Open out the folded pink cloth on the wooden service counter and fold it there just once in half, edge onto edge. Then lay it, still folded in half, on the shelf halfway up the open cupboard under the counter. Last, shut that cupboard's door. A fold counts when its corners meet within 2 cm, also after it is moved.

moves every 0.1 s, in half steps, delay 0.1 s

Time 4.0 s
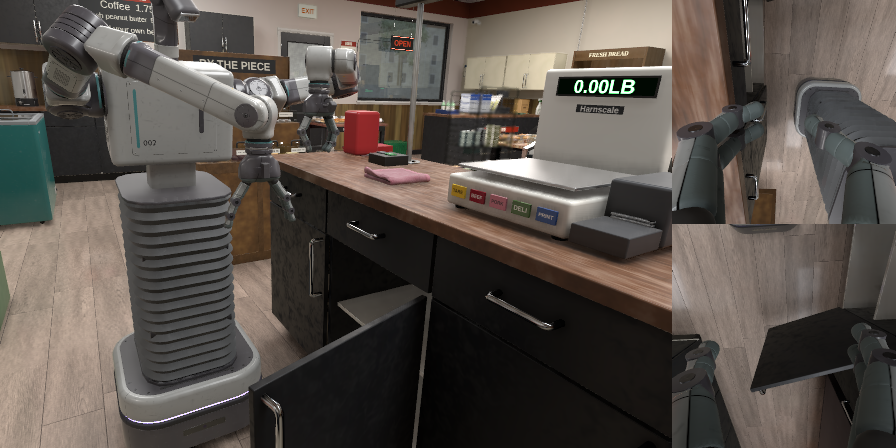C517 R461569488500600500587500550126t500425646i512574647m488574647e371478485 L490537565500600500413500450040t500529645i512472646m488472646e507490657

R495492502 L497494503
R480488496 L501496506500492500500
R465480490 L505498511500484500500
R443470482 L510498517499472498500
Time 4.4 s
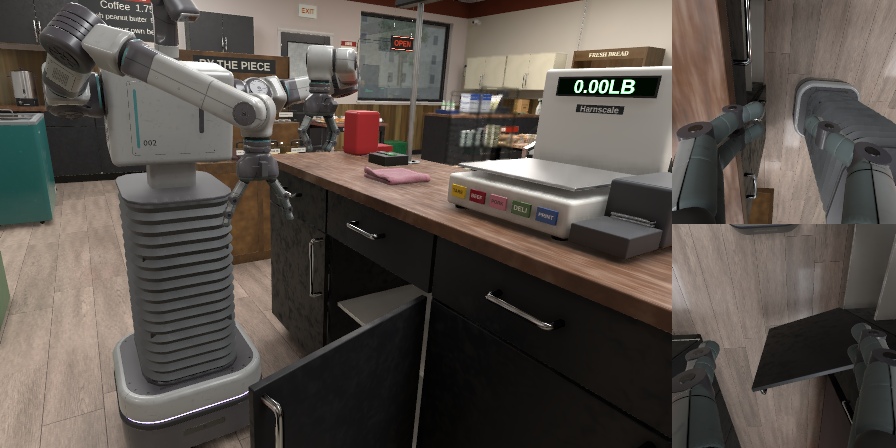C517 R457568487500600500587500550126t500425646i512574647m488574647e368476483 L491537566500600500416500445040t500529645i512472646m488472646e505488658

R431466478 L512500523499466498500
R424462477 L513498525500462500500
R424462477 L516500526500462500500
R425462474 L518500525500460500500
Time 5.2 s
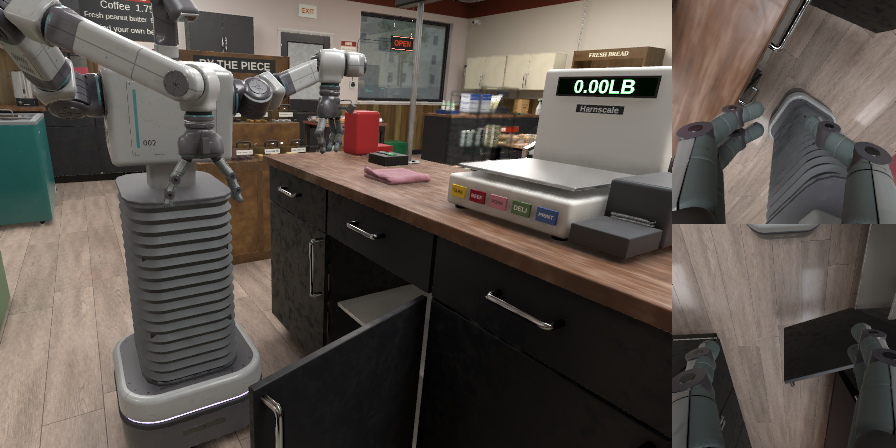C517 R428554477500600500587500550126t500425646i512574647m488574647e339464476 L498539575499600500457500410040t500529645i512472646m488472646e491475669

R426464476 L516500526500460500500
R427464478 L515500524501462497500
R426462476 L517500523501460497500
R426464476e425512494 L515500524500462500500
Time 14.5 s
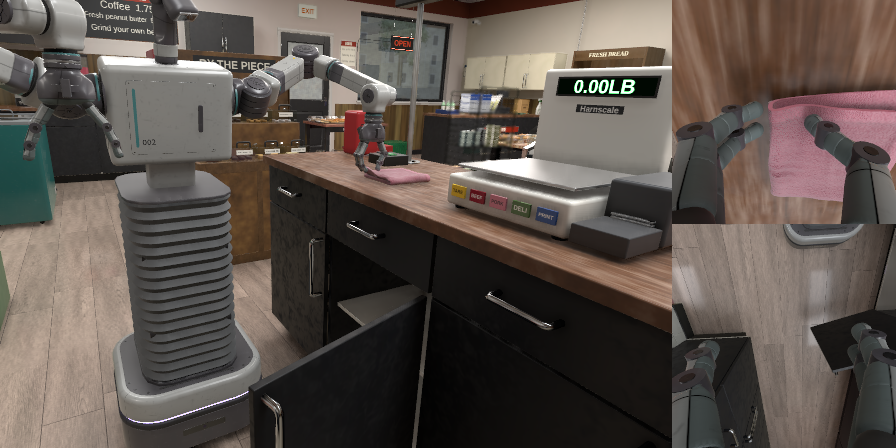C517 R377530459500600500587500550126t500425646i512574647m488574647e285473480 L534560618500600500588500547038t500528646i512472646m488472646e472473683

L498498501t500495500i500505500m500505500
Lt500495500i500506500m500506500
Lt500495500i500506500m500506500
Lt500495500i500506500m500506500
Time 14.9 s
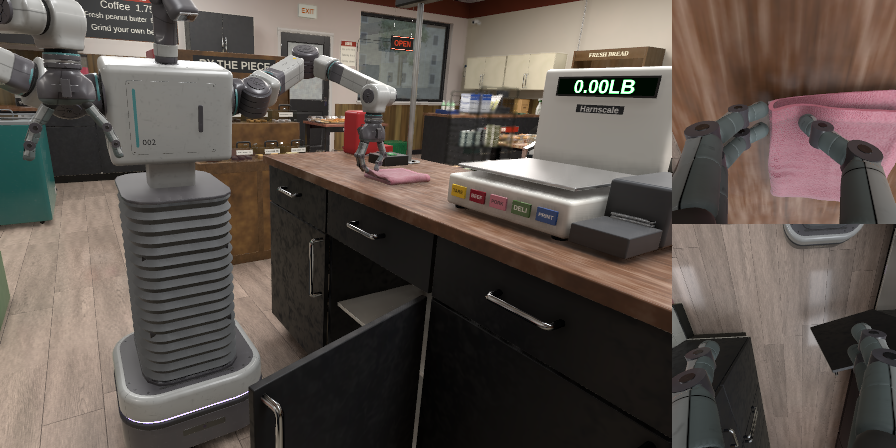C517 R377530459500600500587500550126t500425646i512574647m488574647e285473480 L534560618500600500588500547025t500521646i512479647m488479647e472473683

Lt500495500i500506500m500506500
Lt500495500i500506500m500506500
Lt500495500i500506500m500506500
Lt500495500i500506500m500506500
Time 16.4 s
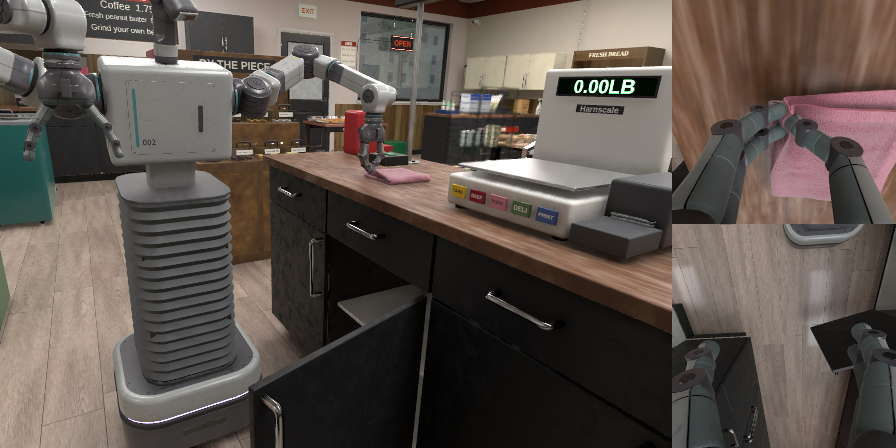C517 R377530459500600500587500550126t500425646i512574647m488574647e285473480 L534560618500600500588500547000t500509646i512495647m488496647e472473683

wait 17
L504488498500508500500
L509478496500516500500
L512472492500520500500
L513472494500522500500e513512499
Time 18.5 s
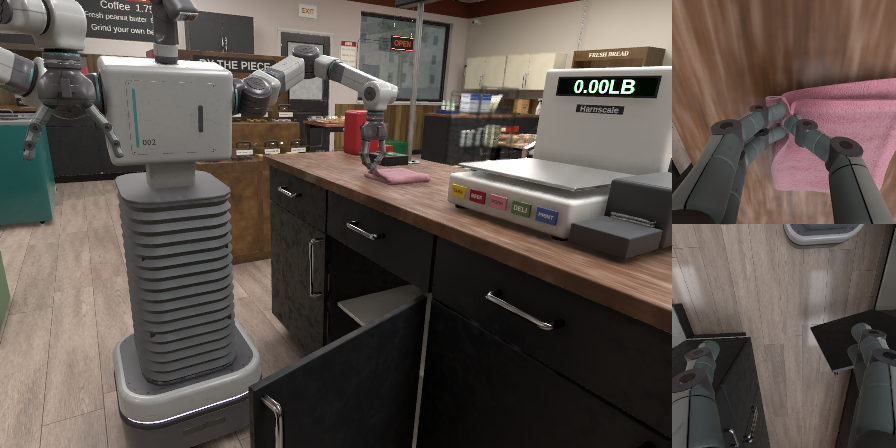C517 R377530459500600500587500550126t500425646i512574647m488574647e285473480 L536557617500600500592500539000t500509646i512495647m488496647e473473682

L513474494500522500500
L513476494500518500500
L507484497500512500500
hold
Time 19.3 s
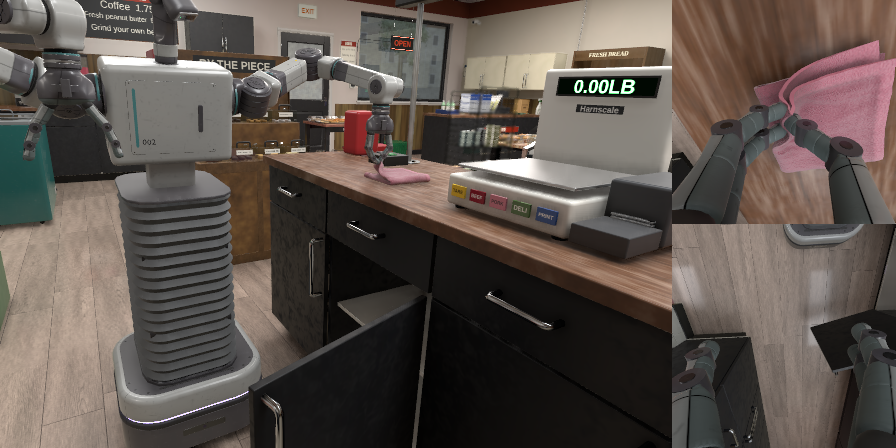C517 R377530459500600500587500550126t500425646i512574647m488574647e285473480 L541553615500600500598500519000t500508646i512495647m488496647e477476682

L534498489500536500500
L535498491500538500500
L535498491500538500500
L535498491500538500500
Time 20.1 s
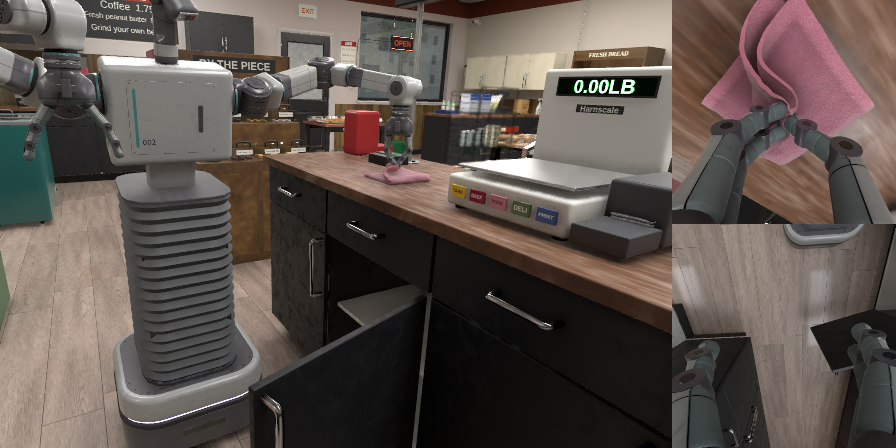C517 R377530459500600500587500550126t500425646i512574647m488574647e285473480 L557553610500600500594500465000t500508646i512495647m488496647e489483675

L537498490500538500500
L535498491499538498500
L535498491501538497500
L534496489501538497500
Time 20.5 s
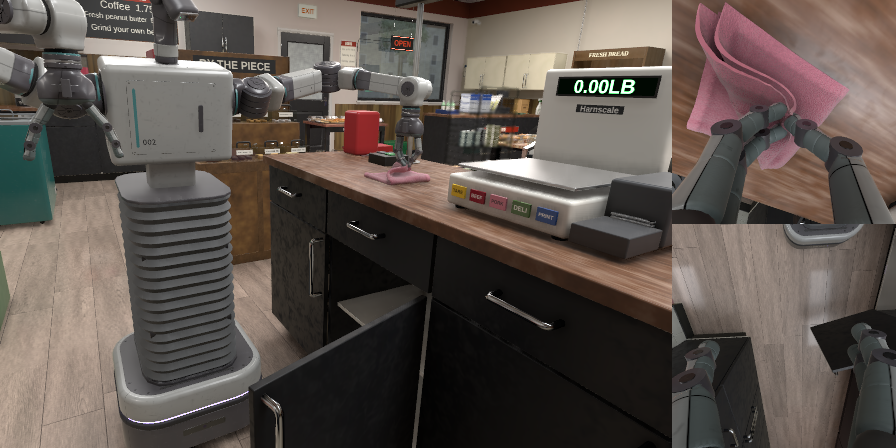C517 R377530459500600500587500550126t500425646i512574647m488574647e285473480 L565554608500600500581500441000t500508646i512495647m488496647e495487671

L533496485500538500500
L532498483500540500500
L530498478500538500500
L528498474499538498500
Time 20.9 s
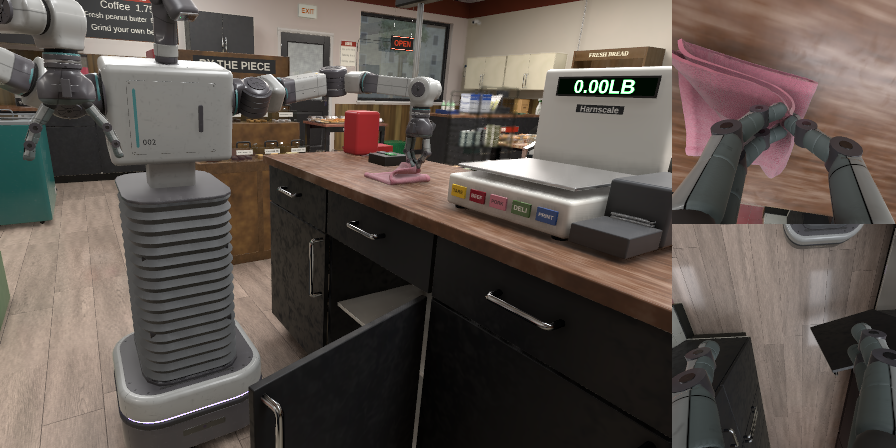C517 R377530459500600500587500550126t500425646i512574647m488574647e285473480 L572554605500600500561500421000t500508646i512495647m488496647e501491666

L525498469499538498500
L525498467499538498500
L524498465502540499500
L523498463502540499500
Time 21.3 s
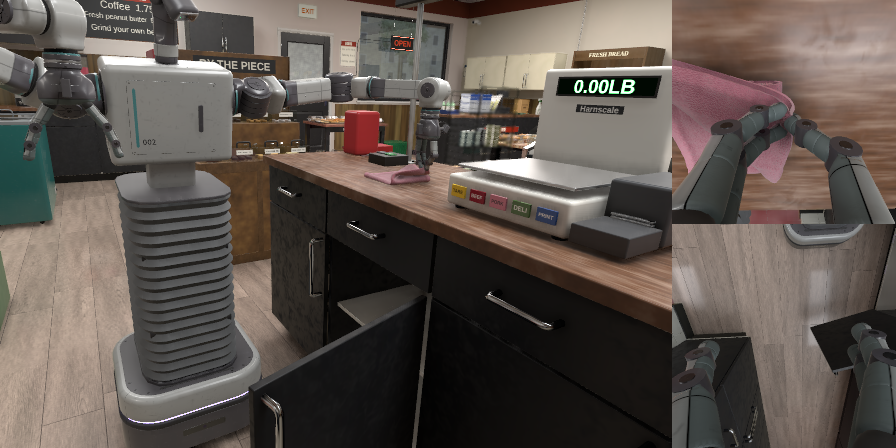C517 R377530459500600500587500550126t500425646i512574647m488574647e285473480 L578554598500600500537500407000t500508646i512495647m488497647e507496659

L520498462500538500500
L516498462499536498500
L511498462499538498500
L506498460499538498500
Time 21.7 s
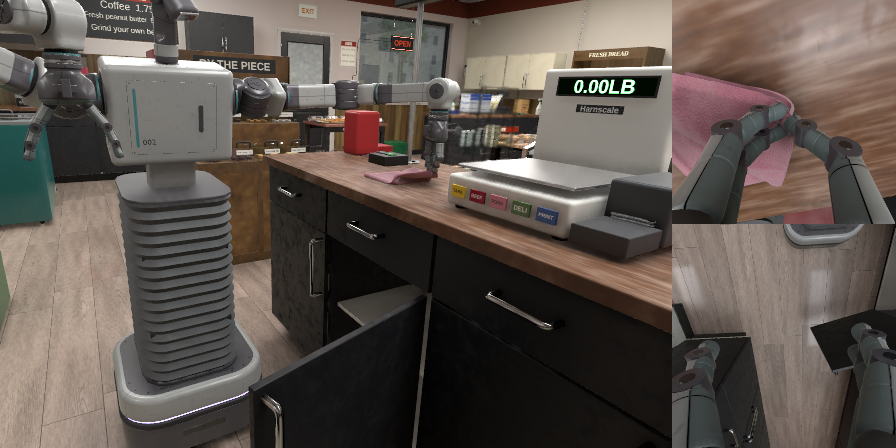C517 R377530459500600500587500550126t500425646i512574647m488574647e285473480 L583555590500600500510500401000t500508646i512495647m488497647e511503651

L504500459500538500500
L500500456500538500500
L498500457500538500500
L494498457499538498500
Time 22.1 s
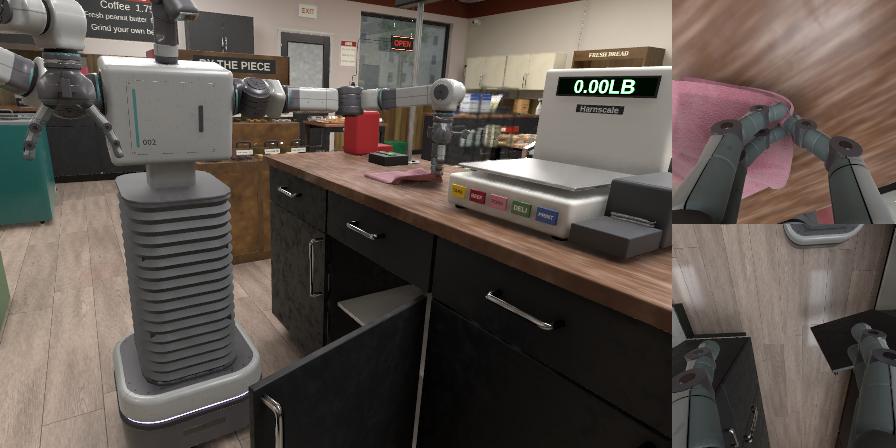C517 R377530459500600500587500550126t500425646i512574647m488574647e285473480 L583555580500600500483500401000t500508646i512495647m488497647e515508644

L492500458499538498500
L487500457500538500500
L486500458500538500500
L481502458500538500500
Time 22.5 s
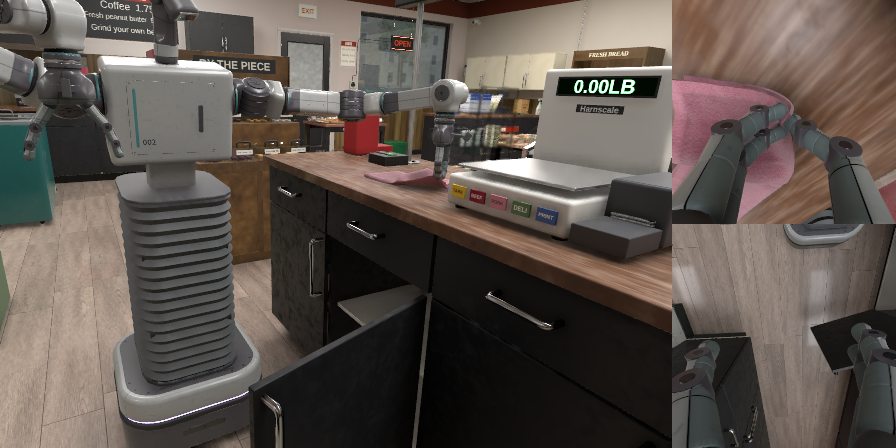C517 R377530459500600500587500550126t500425646i512574647m488574647e284473480 L582556571500600500457500410000t500508646i512495647m488497647e516511638

L479502459499538498500
L478502460499540498500
L475504463500538500500
L471508465500538500500
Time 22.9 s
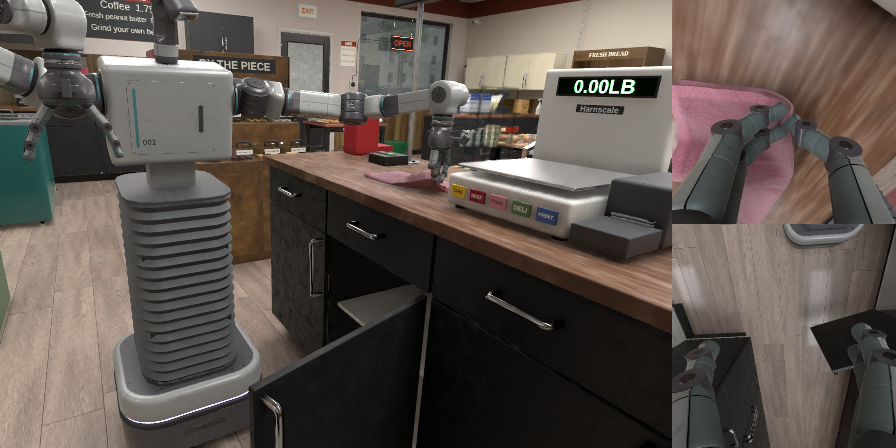C517 R377530459500600500587500550126t500425646i512574647m488574647e285473480 L578558563500600500434500425000t500508646i512495647m488497647e517513634

L469510466500536500500
L471510469500534500500
L473510473500532500500
L483504486500520500500
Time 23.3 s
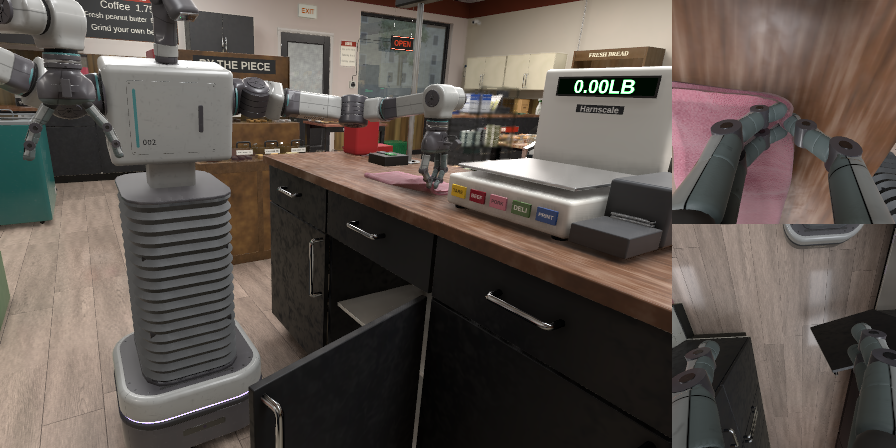C517 R377530459500600500587500550126t500425646i512574647m488574647e285473480 L572560556500600500417500444000t500508646i512495647m488497647e518514632

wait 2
L498496501
Lt500467478i500527484
Lt500477485i500517489m500515490
Lt500499496i500498497m500496498
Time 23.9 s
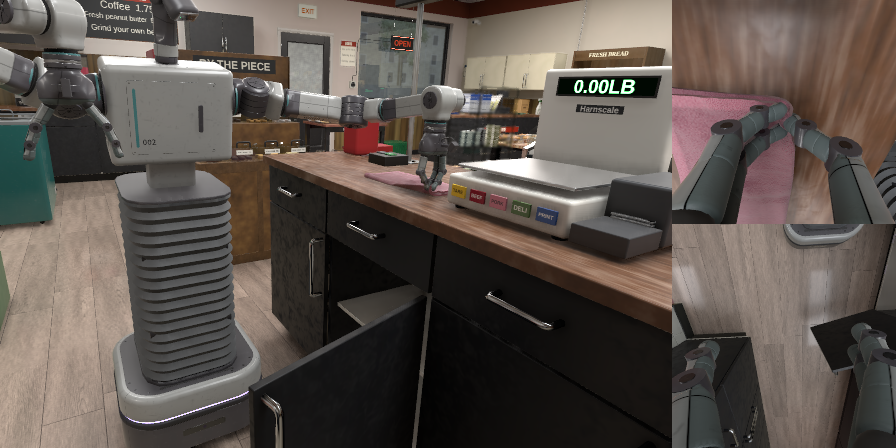C517 R377530459500600500587500550126t500425646i512574647m488574647e285473480 L572561555500600500415500447000t500508646i512495647m488497647e518515632

Lt500514500i500484500m500482500
Lt500518501i500482501m500480501
Lt500517501i500482501m500482501
Lt500507500i500492500m500493500
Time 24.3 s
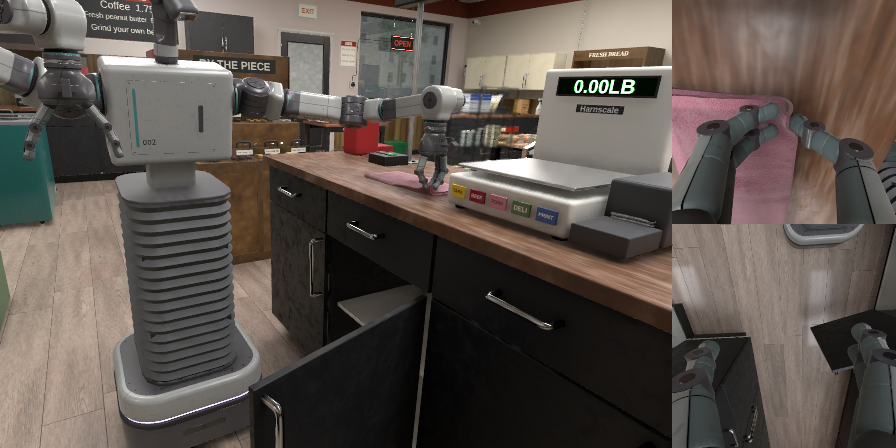C517 R377530459500600500587500550126t500425646i512574647m488574647e285473480 L572561555500600500415500447023t500521645i512481647m488480646e518515632

Lt500501500i500498500
Li500501500m500501500
hold
Li500501500
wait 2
L495478509t500499500i500501500
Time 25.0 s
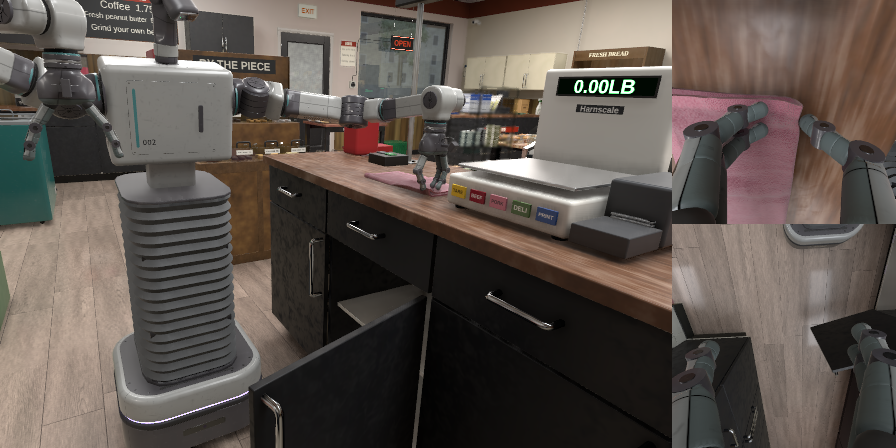C517 R377530459500600500587500550126t500425646i512574647m488574647e285473480 L572561555500600500415500447030t500524645i512477647m488477646e518515632

L495460518t500494498i500504499m500504499
L493454538t500498500i500501500m500501500
L489462560t500494499i500505499m500504499
L487474585t500502501i500499501m500499501
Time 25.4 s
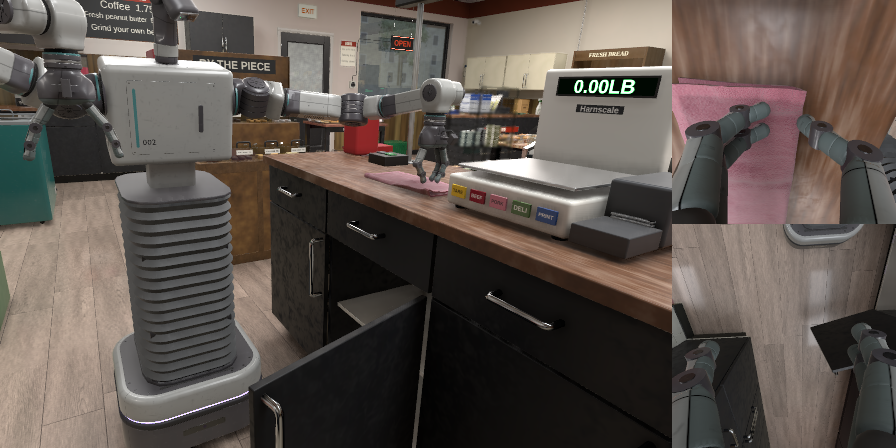C517 R377530459500600500587500550126t500425646i512574647m488574647e285473480 L571554561500600500415500447025t500521645i512479646m488478646e516511638

L486486596m500499501
L486494605500502500500
L484494606i500499500e458444578
L486492605
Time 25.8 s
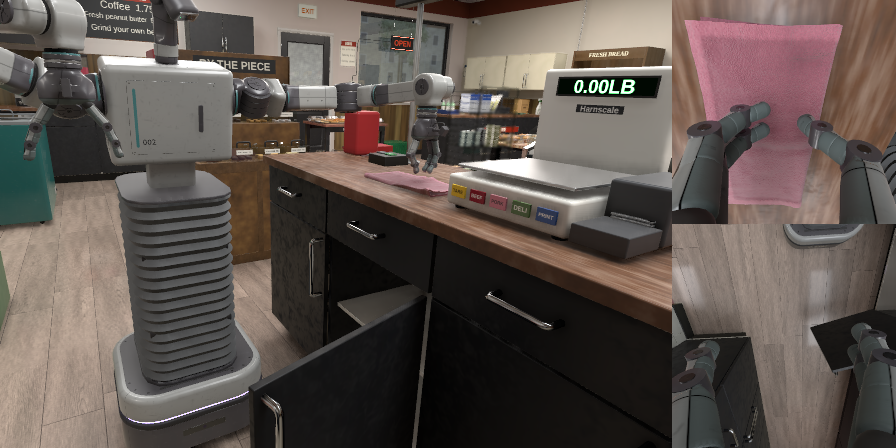C517 R377530460500600500587500550126t500425646i512574647m488574647e284473480 L569552581500600500415500448027t500522645i512478647m488478647e508499656

L485492603
L484494606500502500500
L485494608
L486494605
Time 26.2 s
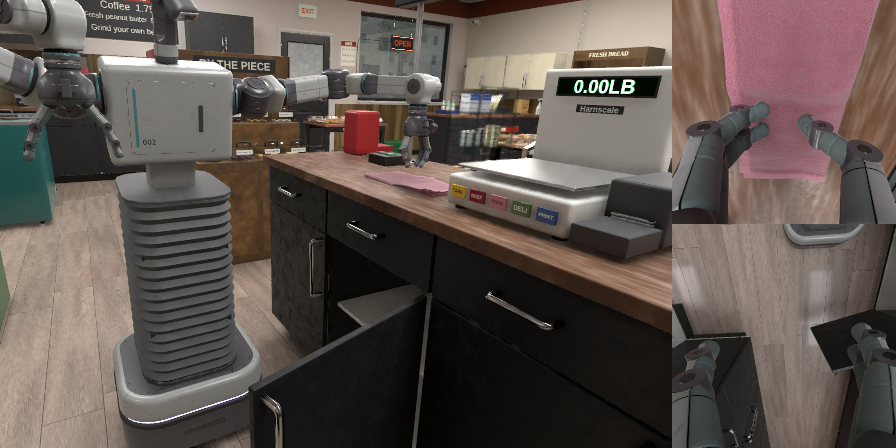C517 R377530459500600500587500550126t500425646i512574647m488574647e285473480 L566552602501600500414500448027t500523645i512478647m488478647e497488670

L487494602501502502500e449478543
L485494603
L487494598
L489494579
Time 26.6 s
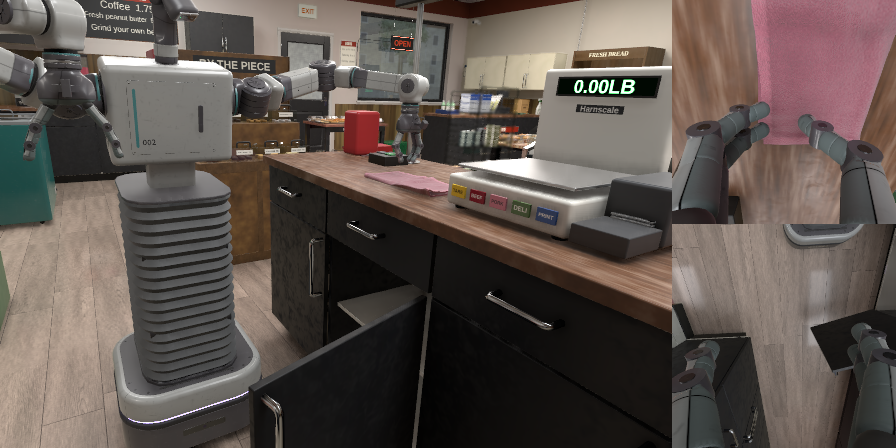C517 R377530459500600500587500550126t500425646i512574647m488574647e285473480 L563551624500600500414500449027t500523645i512478647m488478647e485483678

L490494557
L493494529
L496496511
hold
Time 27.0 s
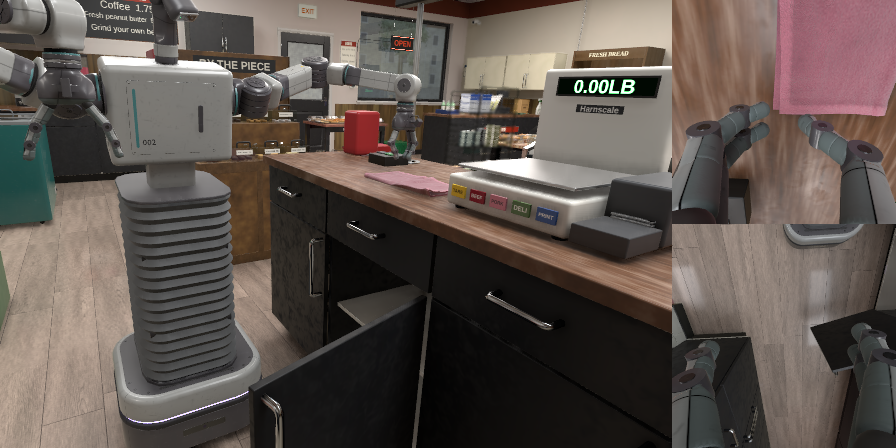C517 R377530460500600500587500550126t500425646i512574647m488574647e285473480 L562551634500600500414500449027t500523645i512478647m488478647e481482681

hold
hold
hold
hold
hold
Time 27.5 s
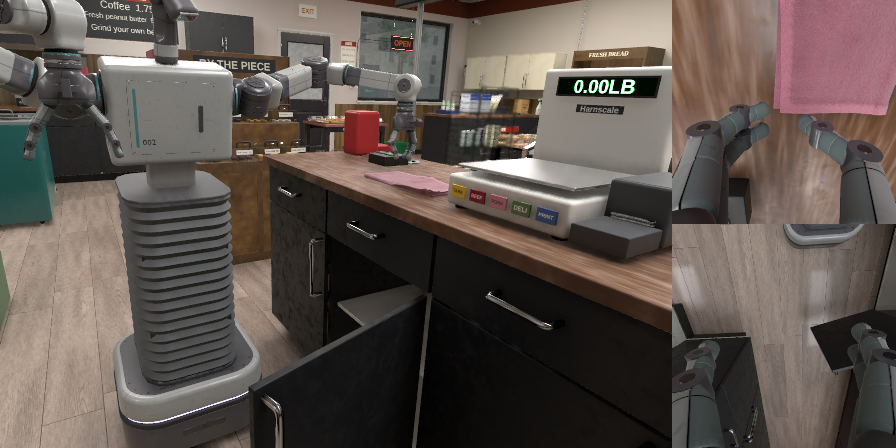C517 R377530459500600500587500550126t500425646i512574647m488574647e285473480 L562551634500600500414500449027t500523645i512478647m488478647e482482681

hold
L497512497
L495530494
L495536494
L496532495500498500500
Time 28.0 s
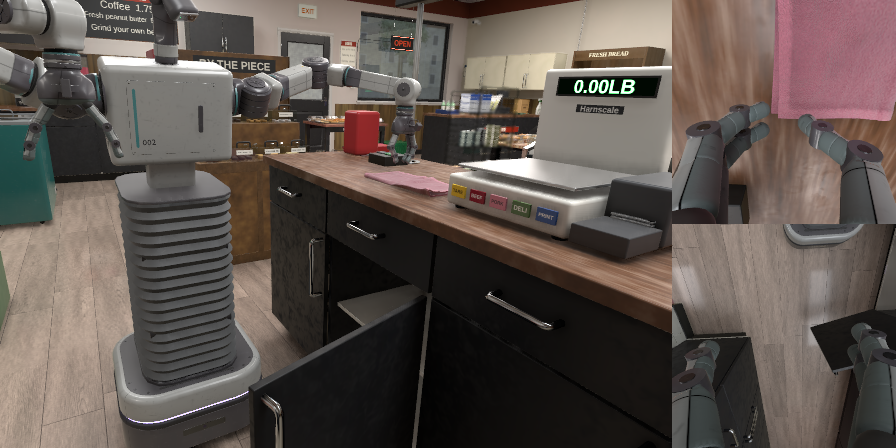C517 R377530459500600500587500550126t500425646i512574647m488574647e285473480 L562556633500600500414500449027t500523645i512478647m488478647e482482680

L497526497
L496522500
L498518501e504512500
L498516501
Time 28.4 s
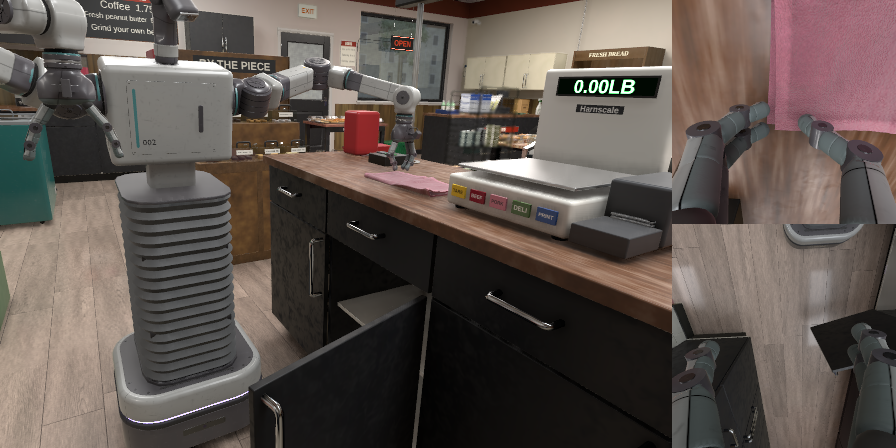C517 R377530459500600500587500550126t500425646i512574647m488574647e285473480 L562562632500600500414500448027t500523645i512478647m488478647e483484680

L498510501
hold
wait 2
Lt500495500i500506500m500505500
L498498501
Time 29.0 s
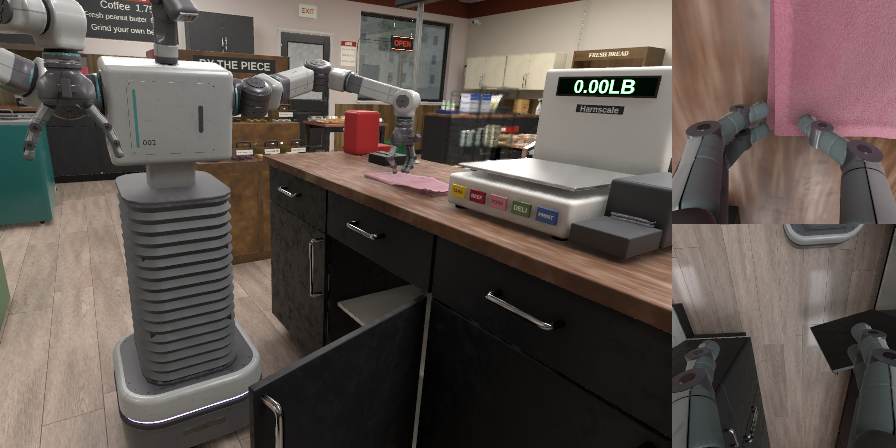C517 R377530459500600500587500550126t500425646i512574647m488574647e285473480 L562563632500600500414500448027t500523645i512478647m488478647e484484680

Lt500495500i500506500m500506500
Lt500495500i500506500m500506500
Lt500495500i500506500m500506500
Lt500495500i500506500m500506500
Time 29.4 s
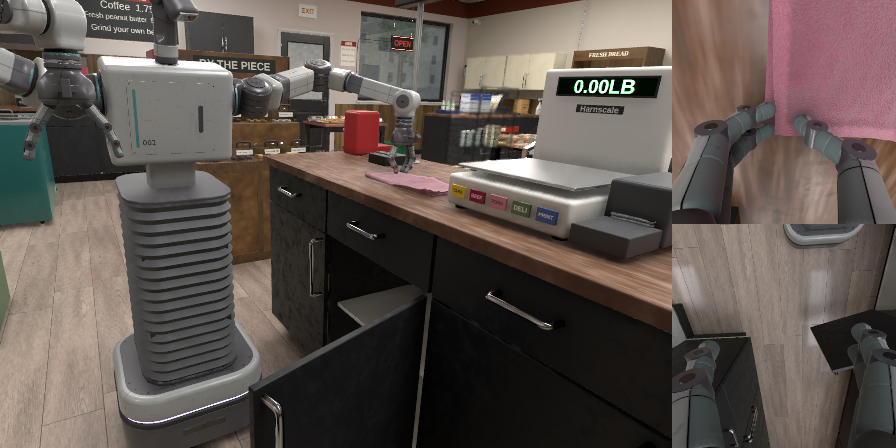C517 R377530459500600500587500550126t500425646i512574647m488574647e285473480 L562564632500600500414500448014t500516646i512486647m488485647e484485680

Lt500495500i500506500m500506500
Lt500495500i500506500m500506500
Lt500495500i500506500m500506500
Lt500494499i500506499m500506499
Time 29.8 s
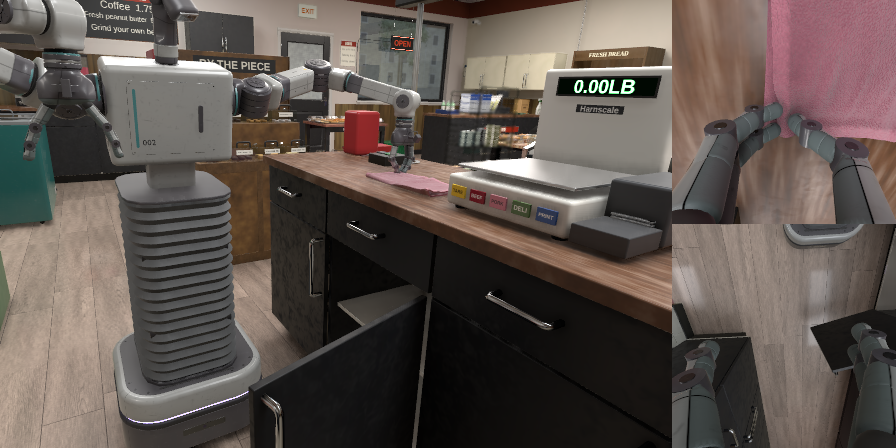C517 R377530459500600500587500550126t500425646i512574647m488574647e285473480 L562564632500600500414500448002t500511646i512492647m488491647e484485680

Lt500494499i500507499m500506499
Lt500494499m500506499
Lt500486494i500511495m500511495
Lt500474485i500521488m500521489
L496498502t500465476i500529482m500528483
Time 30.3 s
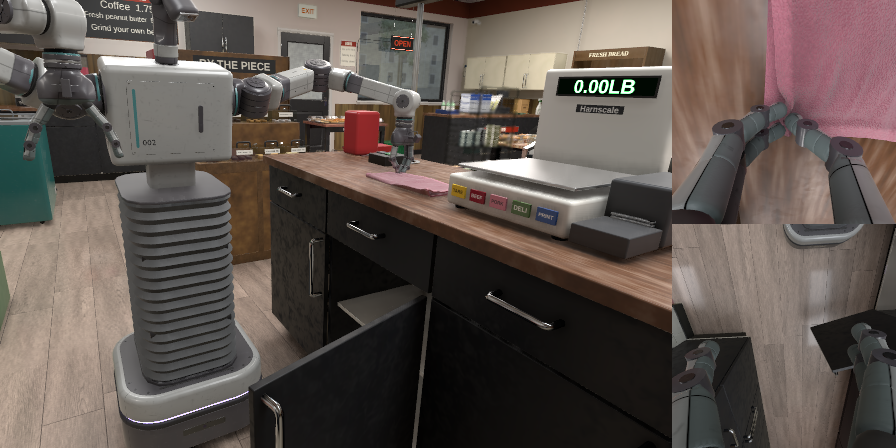C517 R377530459500600500587500550126t500425646i512574647m488574647e285473480 L562564632500600500414500448000t500508646i512496647m488496647e484485680

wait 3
L493484494
L491472489
L488466483
L488466483
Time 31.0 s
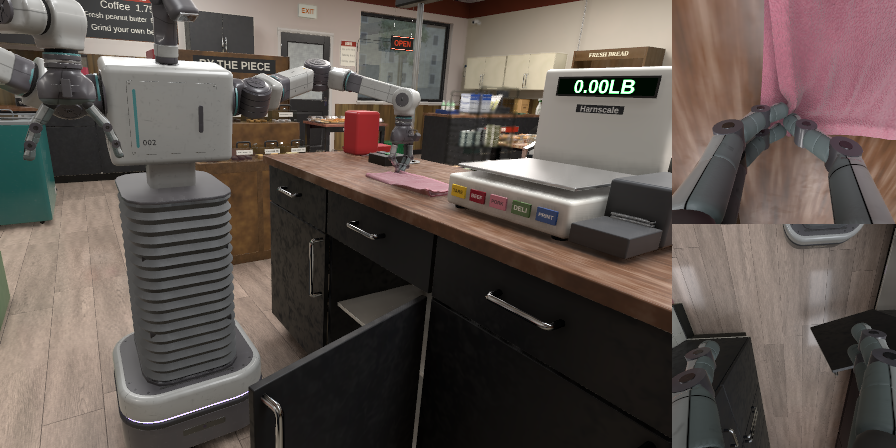C517 R377530459500600500587500550126t500425646i512574647m488574647e285473480 L561561631500600500414500448000t500508646i512496647m488496647e483483680

L488466483
L490470487
L491478491
hold
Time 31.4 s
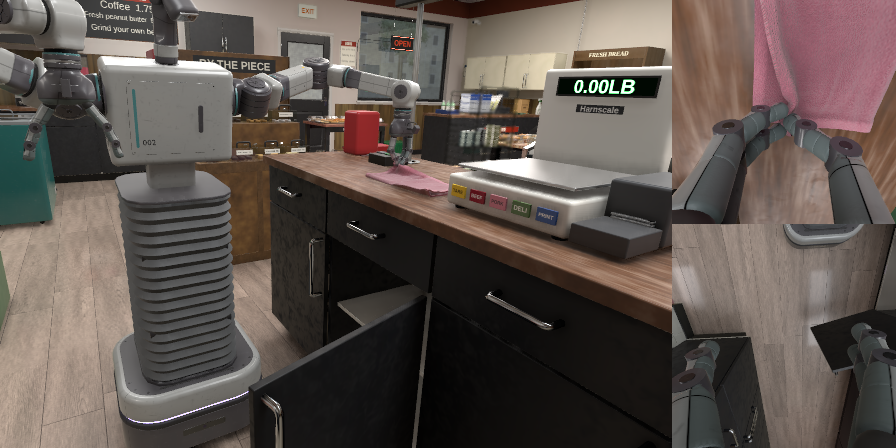C517 R377530459500600500587500550126t500425646i512574647m488574647e285473480 L559555627500600500414500448000t500508646i512496647m488496647e483482680

hold
hold
L498498486500490500500
L497498469499478498500
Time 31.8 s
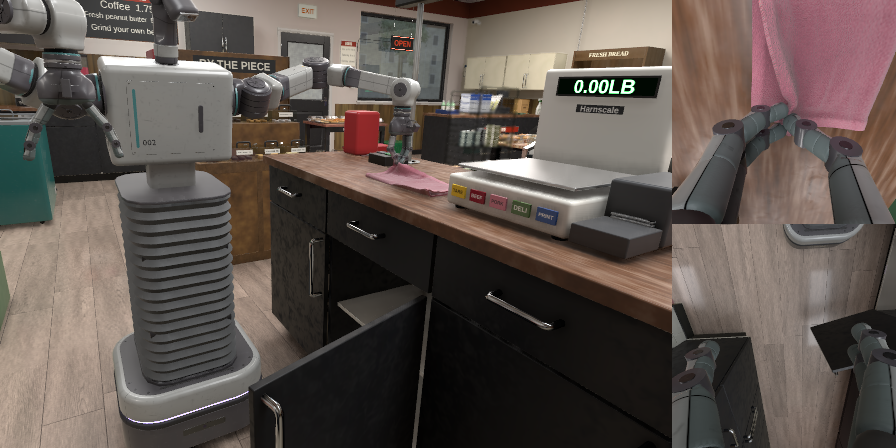C517 R377530459500600500587500550126t500425646i512574647m488574647e285473480 L559554627500600500415500448000t500508646i512496647m488496647e483482680

L496498456499468498500
L495498450500464500500
L496498447500462500500
L495500450500462500500e529514481
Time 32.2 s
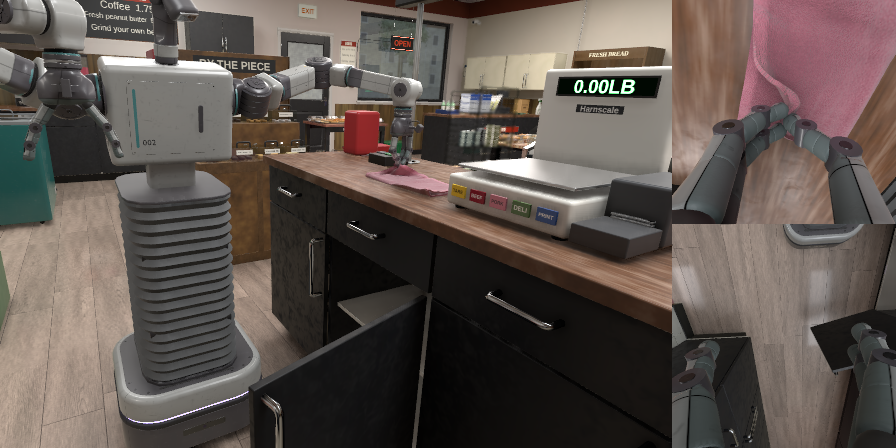C517 R377530459500600500587500550126t500425646i512574647m488574647e285473480 L559555617500600500429500430000t500508646i512496647m488496647e488482676

L494500448500462500500
L494498448499462498500
L494498448499462498500
L492498447500462500500
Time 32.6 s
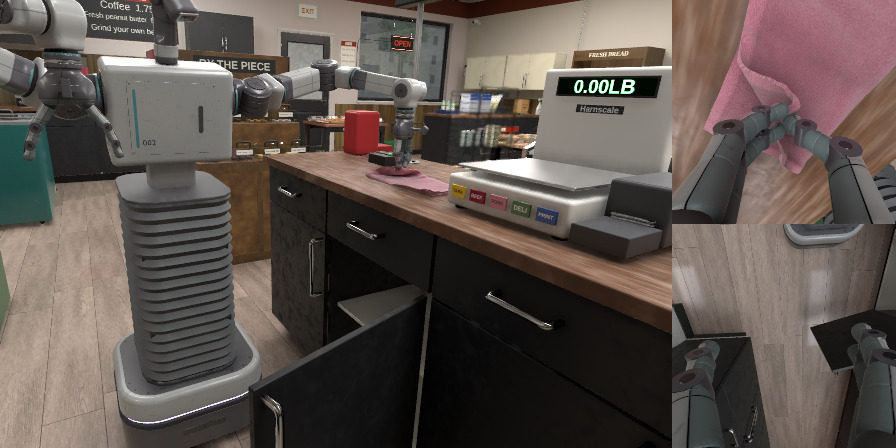C517 R377530459500600500587500550126t500425646i512574647m488574647e285473480 L558555607500600500451500413000t500508646i512497647m488496647e493485672

L484498446500464500500
L475500445500470500500
L463500447500478500500
L456498452500484500500
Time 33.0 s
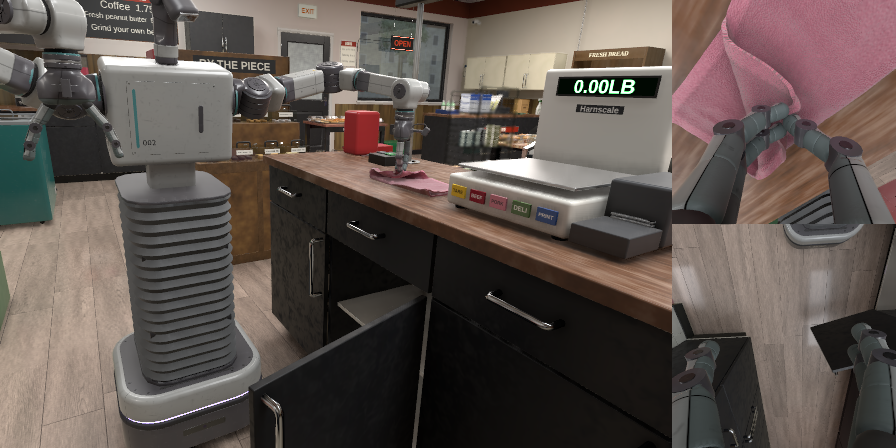C517 R377530459500600500587500550126t500425646i512574647m488574647e285473480 L555556595500600500472500404000t500508646i512497647m488496647e497487668

L447498456
L444498464
L439498472498508501500e501506502
L436498480498514501500
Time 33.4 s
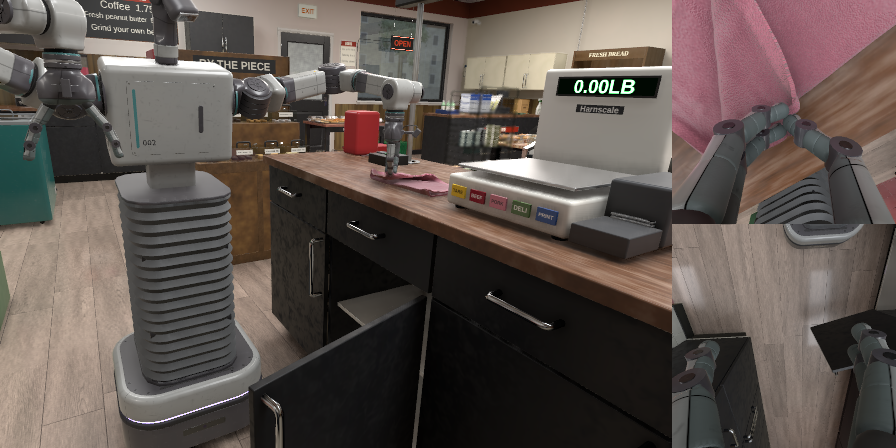C517 R377530459500600500587500550126t500425646i512574647m488574647e285473480 L544556586500600500477500403000t500508646i512497647m488496647e498487668

L433500488500522500500
L433502497500528500500
L434500503500532500500
L436500509500534500500
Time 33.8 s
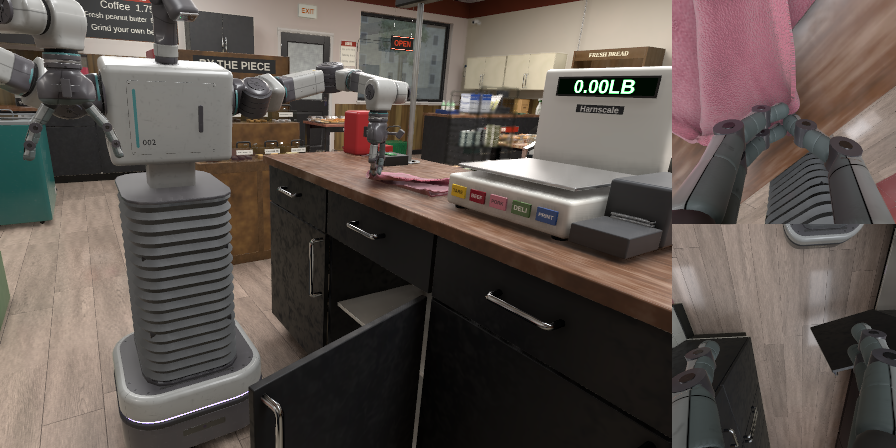C517 R377530459500600500587500550126t500425646i512574647m488574647e285473480 L531557584500600500461500408000t500508646i512497647m488496647e495485671

L438502517500536500500
L442502522498536501500
L444502527498534501500
L450504529500532500500
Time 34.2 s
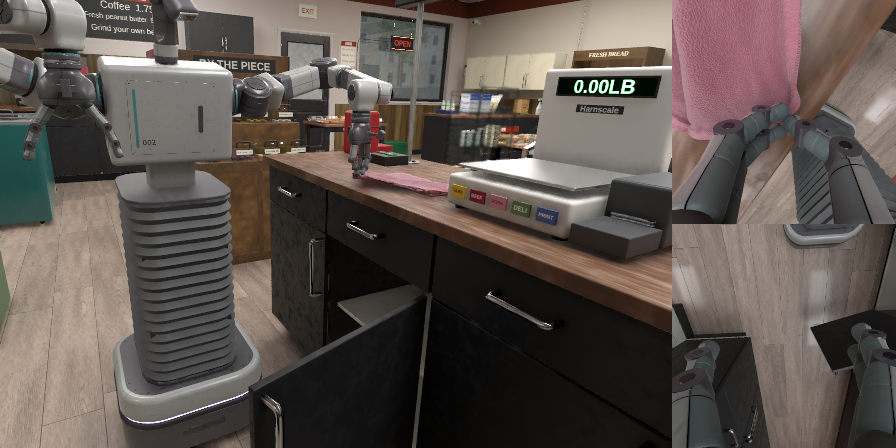C517 R377530459500600500587500550126t500425646i512574647m488574647e285473480 L519558587500600500439500421000t500508646i512496647m488496647e488481676

L454506529501530502500e470494522
L460506529501528502500e470498522
L464506532500528500500
L466508533500526500500
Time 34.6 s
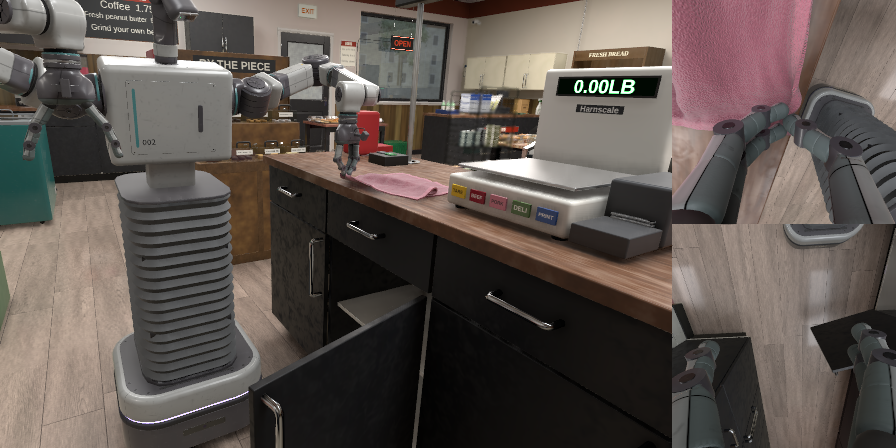C517 R377530459500600500587500550126t500425646i512574647m488574647e285473480 L510560593500600500424500436000t500507646i512496647m488496647e480479681

L468508532500524500500
L473506527500520500500
L481502517500514500500
hold
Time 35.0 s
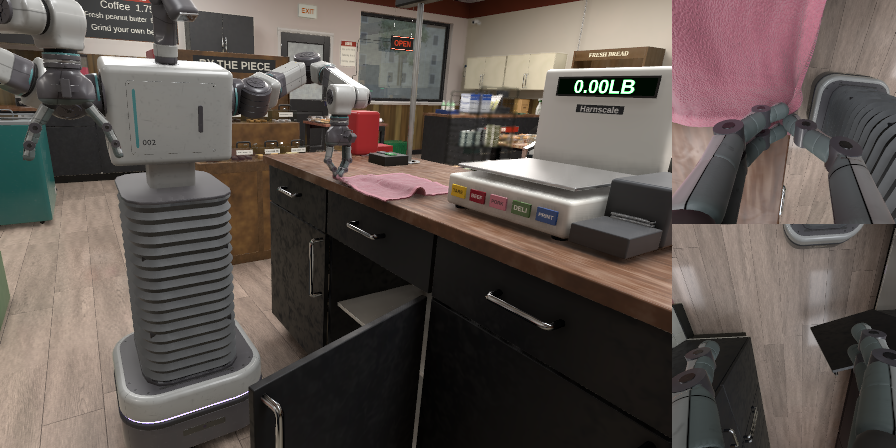C517 R377530459500600500587500550126t500425646i512574647m488574647e285473480 L505561599500600500414500449000t500507645i512496647m488496647e473478684

hold
hold
hold
hold
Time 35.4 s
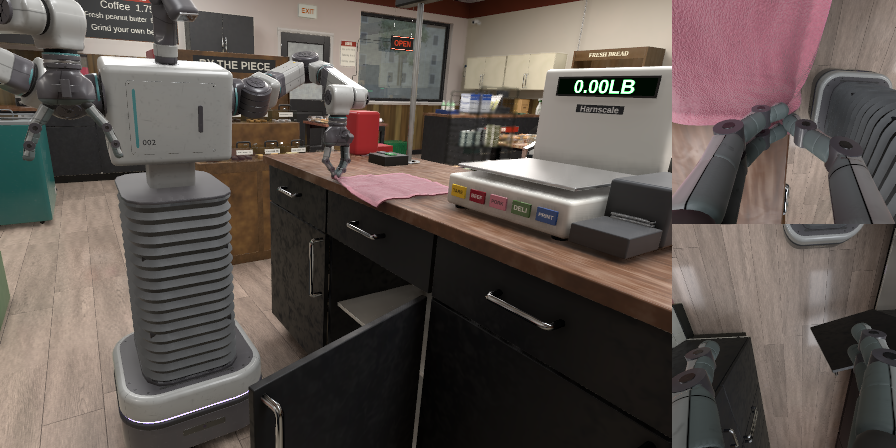C517 R377530459500600500587500550126t500425646i512574647m488574647e285473480 L504562599500600500414500450000t500507645i512496647m488496647e473478684

L499498503
L500498504
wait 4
Lt500472481i500522486m500522486
Lt500490492i500505494m500505494
Lt500510499i500486499m500486499
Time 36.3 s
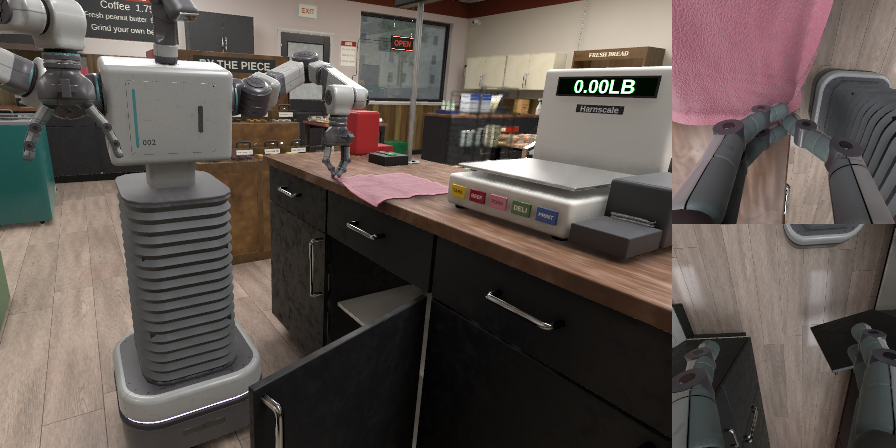C517 R377530459500600500587500550126t500425646i512574647m488574647e285473480 L504562600500600500414500450000t500507645i512496646m488496646e473477685

Lt500517501i500481500m500481500
Lt500519502i500480501m500480501
Lt500511501i500489501m500489501
Lt500503500i500497500m500497500
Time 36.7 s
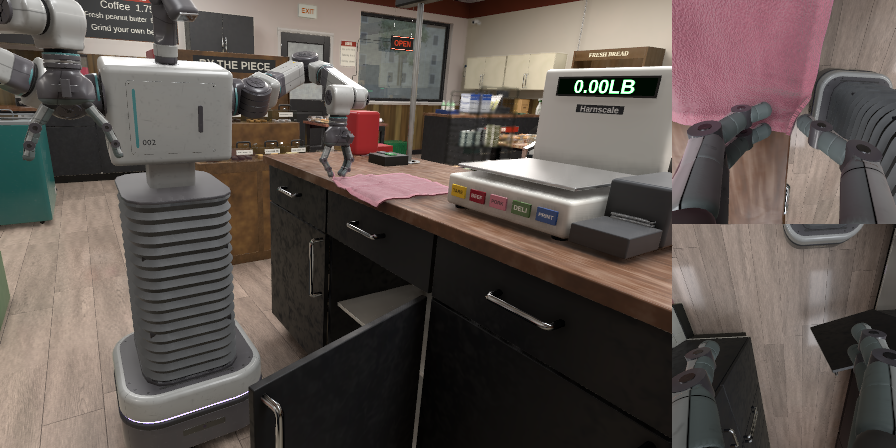C517 R377530459500600500587500550126t500425646i512574647m488574647e285473480 L504562600500600500414500450031t500525645i512476647m488476646e473477685

Lm500501500
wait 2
L502480504m500499500
L510464507t500496499i500503499m500503499
L519454513t500498500i500501500m500501500
